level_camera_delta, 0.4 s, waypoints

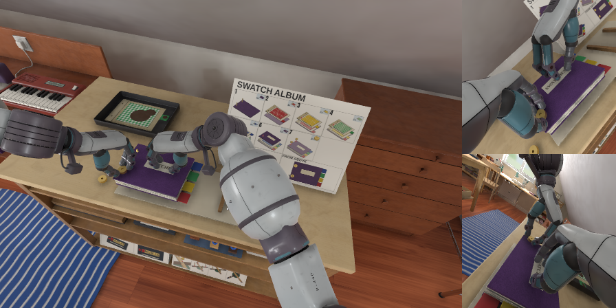R -158 572 416, -28 96 7, -93 -28 24, 26, tips 22 34 153, 30 81 154, 6 81 154. L -289 578 406, -1 100 0, -54 0 -84, 17, tips 23 -38 153, 34 -77 155, 8 -74 154. Base. Camera 672, 6 77 64, 100 -7 0

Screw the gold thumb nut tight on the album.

R500501500500500500501t499499500i500501500m500501500 L501498500500490500514t499506500i499493500m500491500
